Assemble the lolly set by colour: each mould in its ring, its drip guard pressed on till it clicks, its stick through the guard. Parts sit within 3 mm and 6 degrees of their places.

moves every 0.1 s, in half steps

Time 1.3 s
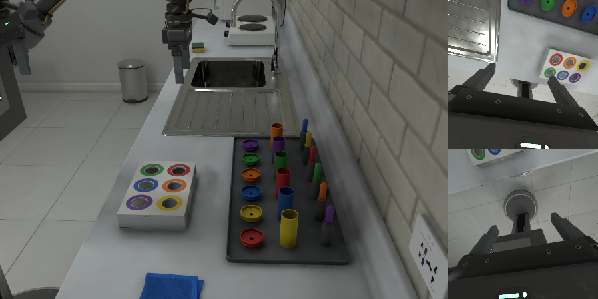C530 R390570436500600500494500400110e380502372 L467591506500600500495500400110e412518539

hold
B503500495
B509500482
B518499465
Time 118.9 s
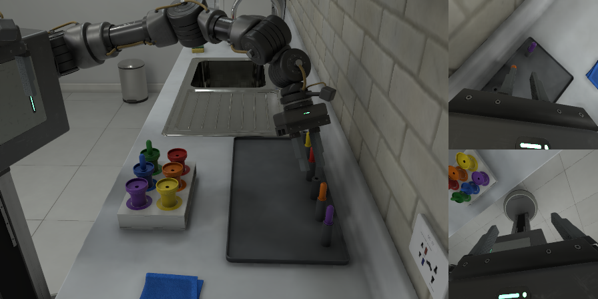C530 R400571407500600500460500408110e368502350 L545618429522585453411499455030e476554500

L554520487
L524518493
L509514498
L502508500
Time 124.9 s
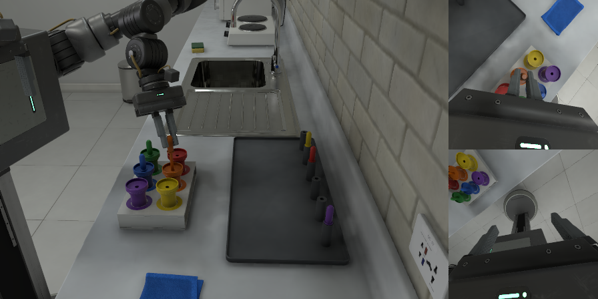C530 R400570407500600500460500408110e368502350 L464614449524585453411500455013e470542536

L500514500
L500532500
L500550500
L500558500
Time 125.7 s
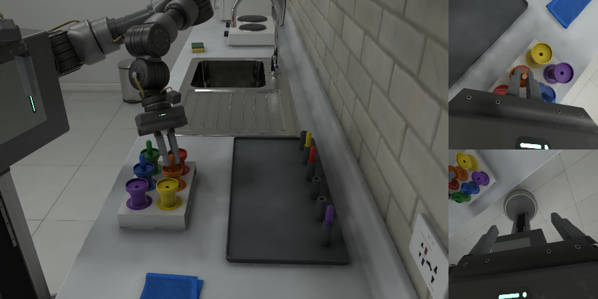C530 R400570407500600500460500408110e368502350 L464626449524585453411500455013e474550534

L500500500500500500509
hold
hold
hold
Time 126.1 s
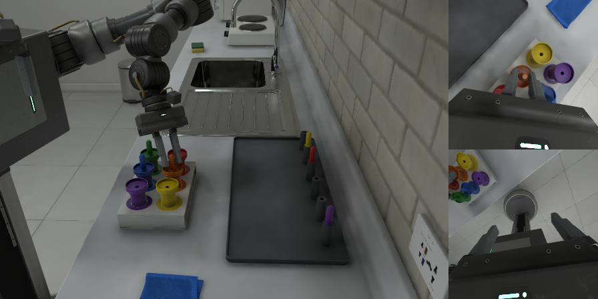C530 R400570407500600500460500408110e368502350 L464626449524585453411500455022e474550534

hold
L498480500
L500462500
L500450500
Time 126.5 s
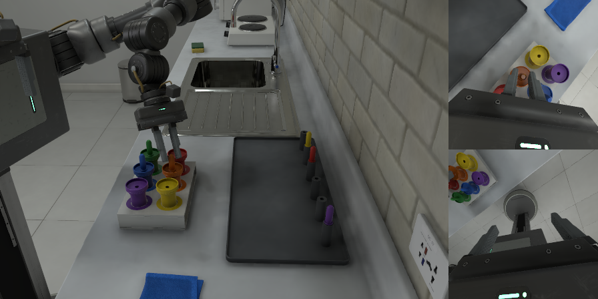C530 R400571407500600500460500408110e368502350 L464621449524585453411500455022e473548534

L504450503
L525460507
L555474511502500500508
L590488521504498503500
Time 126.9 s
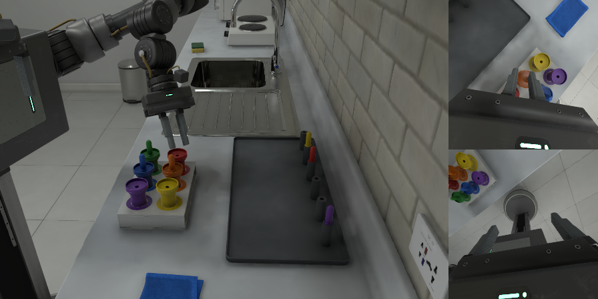C530 R399570407500600500460500408110e368502350 L469615450524585453411500455022e470544539

L617494527507496504500e497520536
L628500531509496504500e497512522
L629502529511496504500e502506502
L631502529511494504500e507506487
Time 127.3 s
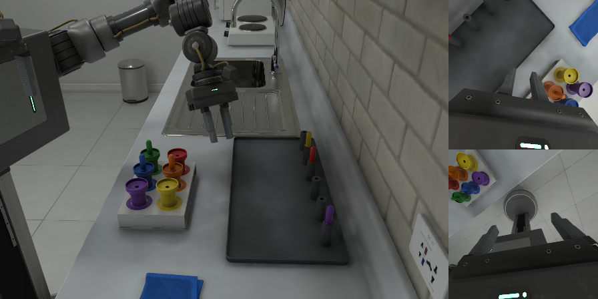C530 R400571407500600500460500408110e368502350 L497614456521589460412500452030e470547544

L631504529511494504500e510502470
L632506532511494506500
L630508531511494504500
L631508529511494504500
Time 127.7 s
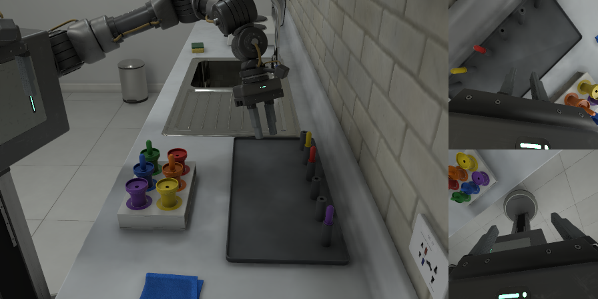C530 R400570407500600500460500408110e368502350 L523615463519593467414499449030e473548536

L627510527509494504500
L621514525
L610518523504498499500e511518388
L584522518e508526404
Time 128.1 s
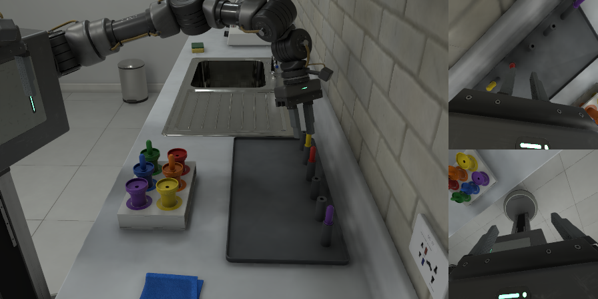C530 R400571407500600500460500408110e368502350 L547618468517594471415499448030e476551516

L553520509e505528429
L526520503
L510514502
hold
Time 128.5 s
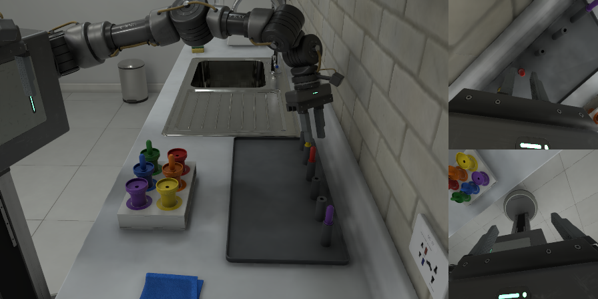C530 R400570407500600500460500408110e368502350 L552622469518594471415500447030e477555506

L500502500
hold
hold
L498516500
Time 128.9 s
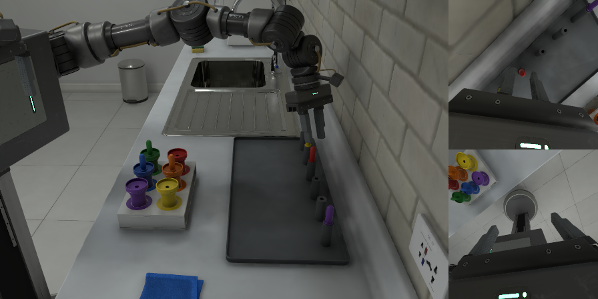C530 R400570407500600500460500408110e368502350 L552622469518594471415500447030e477555506

L498534500
L500550502
L500552500
L500540500
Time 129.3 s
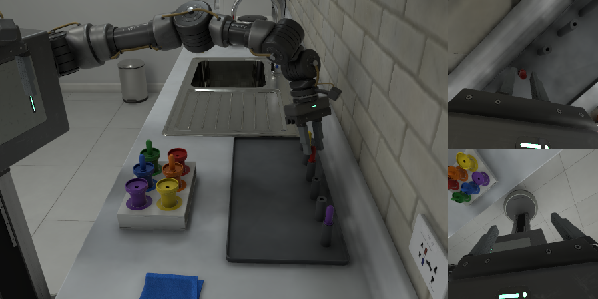C530 R400570407500600500460500408110e368502350 L552630469518594471415500447030e478560508

L498522500
L500506500
hold
hold
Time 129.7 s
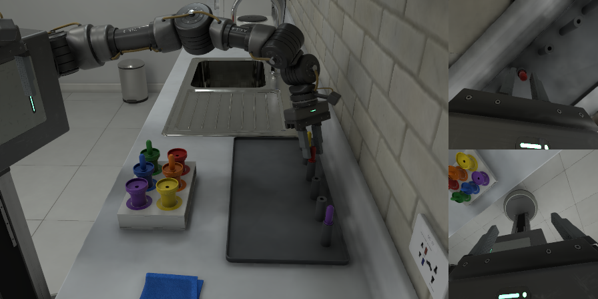C530 R400570407500600500460500408110e368502350 L551633469518594471415500447030e478562509

L500500500500500500480
hold
hold
hold
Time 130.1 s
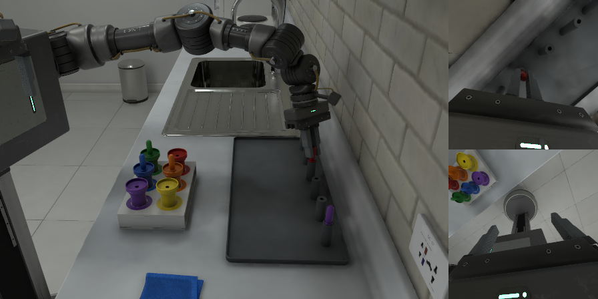C530 R400570407500600500460500408110e368502350 L552633469518594471415500447013e478562509

hold
hold
L500482500
L500460500
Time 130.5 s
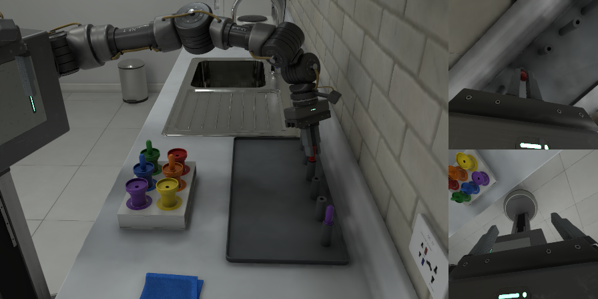C530 R400571407500600500460500408110e368502350 L552631469518594471415500447013e478561509

L498430500
L498414500
L498422500
L492444498
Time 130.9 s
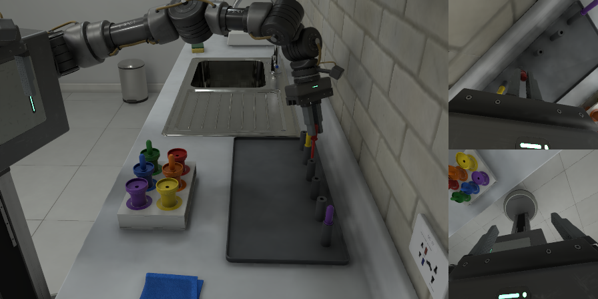C530 R400570407500600500460500408110e368502350 L551616469518594471415500447013e476553505

L465462499
L433470498
L402472500
L382472500
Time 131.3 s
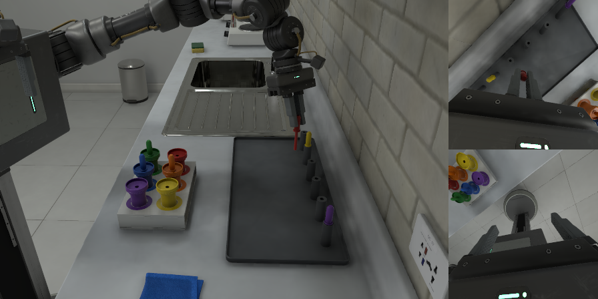C530 R400571407500600500460500408110e368502350 L537610468518594471415500447013e474547521

L370476497e477480608
L368480495e473478588
L364484494e473478572
L366486496e472474555
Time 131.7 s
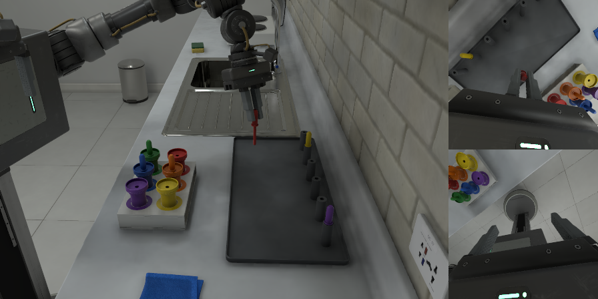C530 R400571407500600500460500408110e368502350 L511606468519594471415501447013e469543540

L364488498e470468545
L364488498e473468533
L364492496e479474522
L368494495e483476511
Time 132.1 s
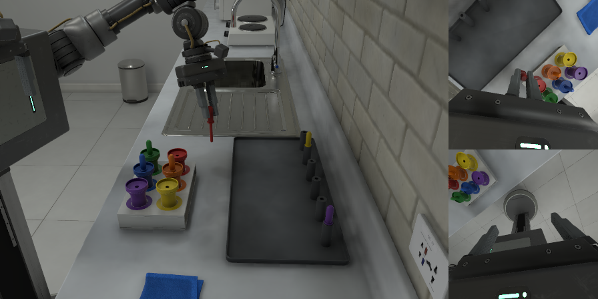C530 R400570407500600500460500408110e368502350 L484604467519594471415501447013e464537547

L380500495e487478501
L400506498e491480494
L431514498
L462524498
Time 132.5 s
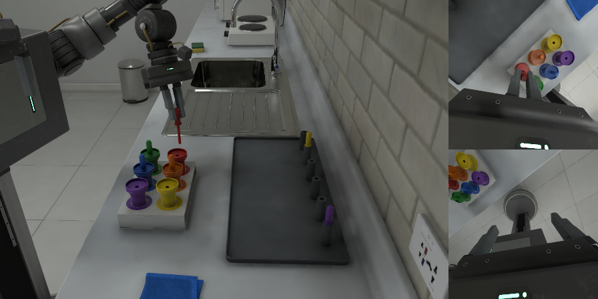C530 R400570407500600500460500408110e368502350 L466605467519594471415501447013e462533547

L484524499
L494520499
L498510500
hold
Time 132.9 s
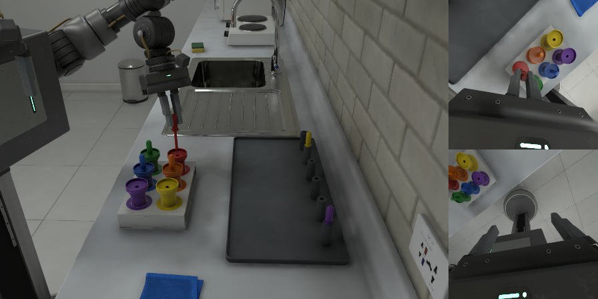C530 R400571407500600500460500408110e368502350 L465609467518594471415500447013e463534546

hold
hold
hold
L500514500
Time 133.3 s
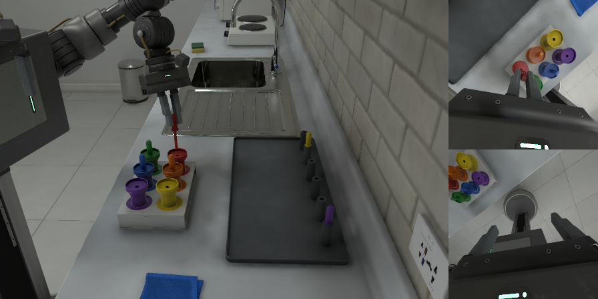C530 R400570407500600500460500408110e368502350 L465609467518594471415500447013e463534546

L500526500
L500528500
L500522500
L500512500
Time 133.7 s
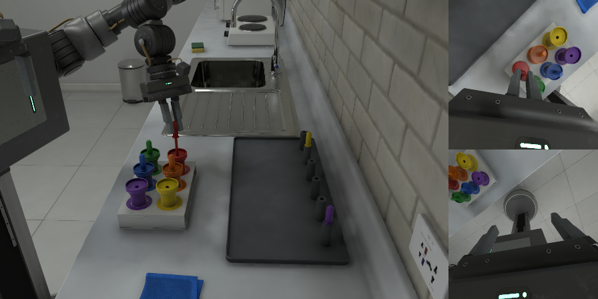C530 R400570407500600500460500408110e368502350 L465614467518594471415500447013e465537545

hold
hold
hold
L500514500
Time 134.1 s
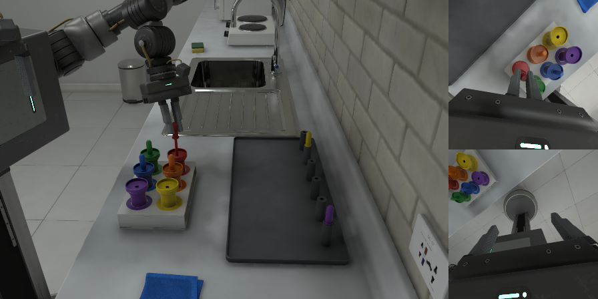C530 R400570407500600500460500408110e368502350 L465614467518594471415500447013e466537545

L500532500
L500550500
L500558500
L500546500
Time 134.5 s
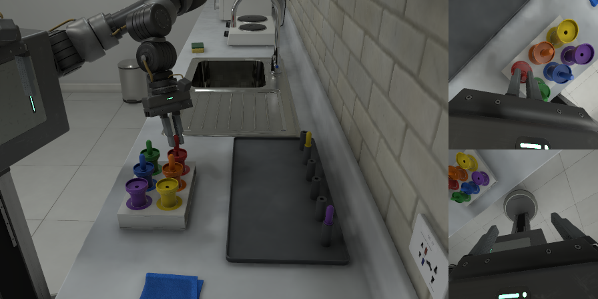C530 R400570407500600500460500408110e368502350 L465623467518594471415500447013e469543543

L498528500
L498510500
L498504502500500500509e498496500
hold
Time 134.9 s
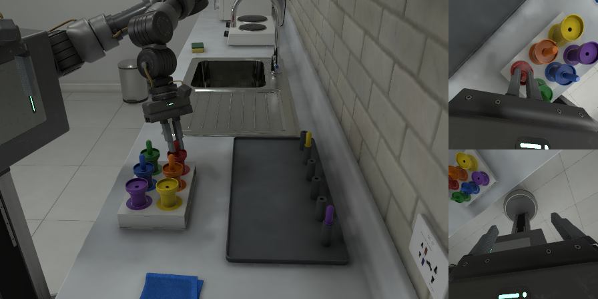C530 R400570407500600500460500408110e368502350 L465627467518594471415500447013e470545542

hold
hold
hold
hold
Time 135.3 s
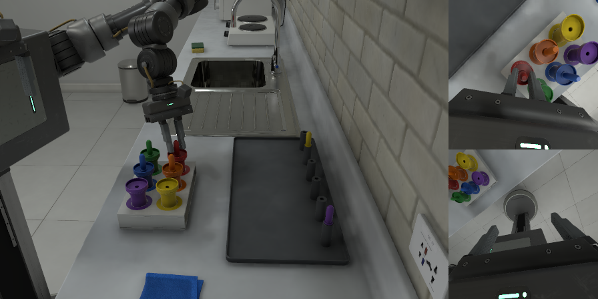C530 R400570407500600500460500408110e368502350 L465627467518594471415500447022e470545542

L500480500
L500462500
L500448500
L504450501
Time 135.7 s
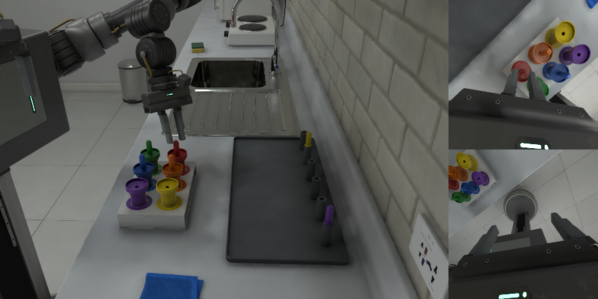C530 R400570407500600500460500408110e368502350 L465619467518594471415500447022e468541544

L525460505
L554476513500500500508
L589488523
L616494530e497524536
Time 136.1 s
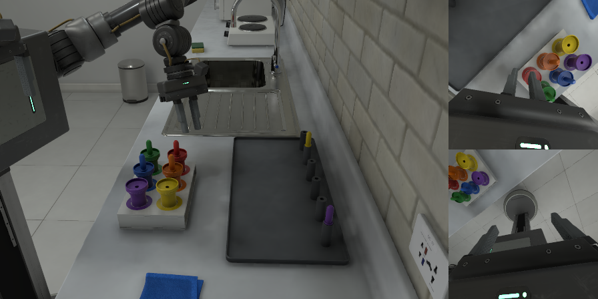C530 R400570407500600500460500408110e368502350 L478614470518594471415500447029e466541549

L630498535e499522526
L631500536e501518513
L632504534e506516499
L632504534
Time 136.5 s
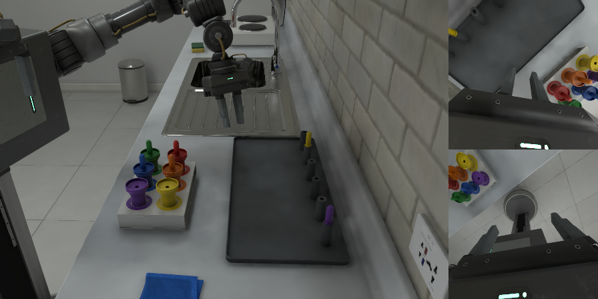C530 R400570407500600500460500408110e368502350 L504614477517594471415499447030e466545553

L632504534
L632506534
L632510532
L630510531
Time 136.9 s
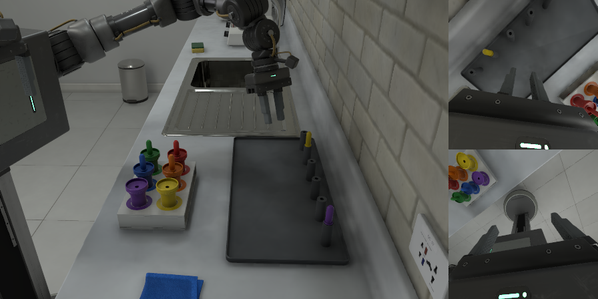C530 R400570407500600500460500408110e368502350 L531616484517594471415499448030e470548545

L622512530
L609516527
L580520517
L553520509e515522430
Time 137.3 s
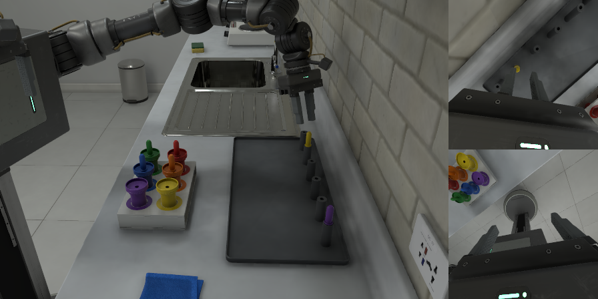C530 R400571407500600500460500408110e368502350 L550619489517594471415499447030e476552525

L528518504
L510514502
hold
hold
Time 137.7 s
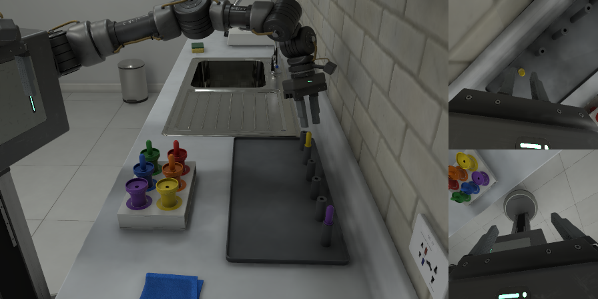C530 R400570407500600500460500408110e369502350 L553622489518594471415500447030e477554521

hold
hold
hold
L500518500
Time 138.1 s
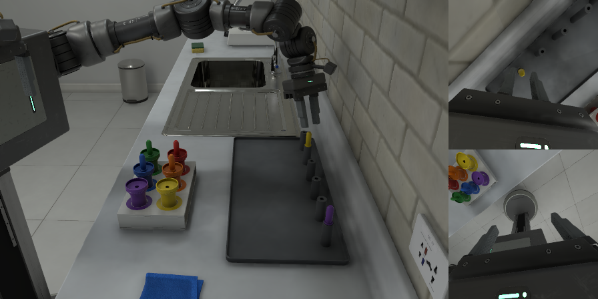C530 R400571407500600500460500408110e369502350 L553622489518594471415500447030e477554521

L500536500
L500550502
L500550500
L500540500
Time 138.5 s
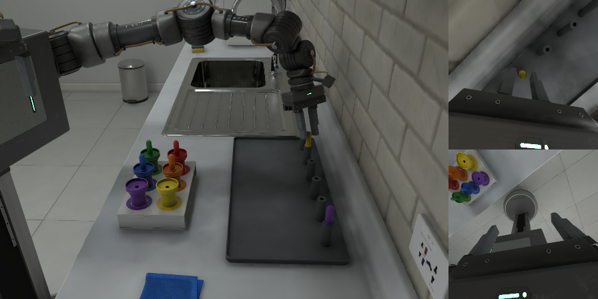C530 R400570407500600500460500408110e368502350 L553631489518594471415500447030e478559523

L498522500
L498508500
hold
hold
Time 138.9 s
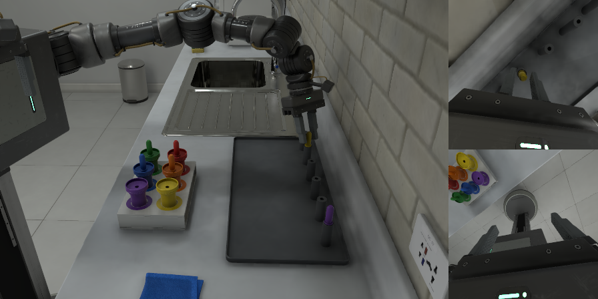C530 R400570407500600500460500408110e368502350 L552633489518594471415500447030e478561524

L500498500500500500480
hold
hold
L500500500
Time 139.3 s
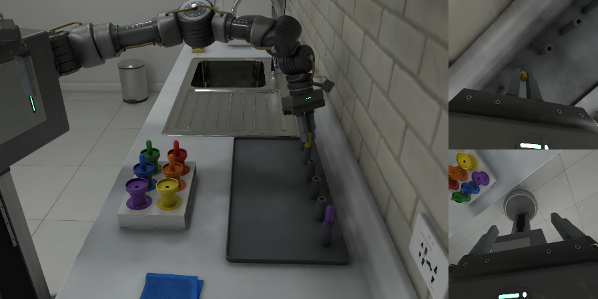C530 R400570407500600500460500408110e368502350 L552633489518594471415500447013e478561524

hold
hold
L500480500
L500456500
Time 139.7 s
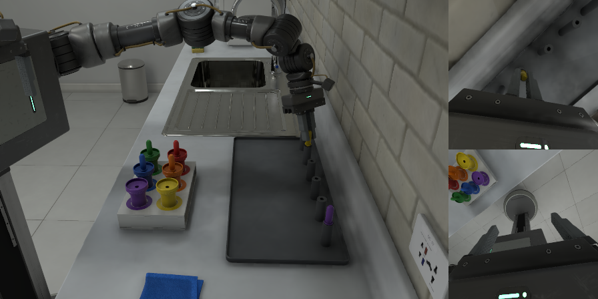C530 R400571407500600500460500408110e368502350 L553631489518594471415500447013e478560523

L500428500
L498414500
L496422497
L489446494
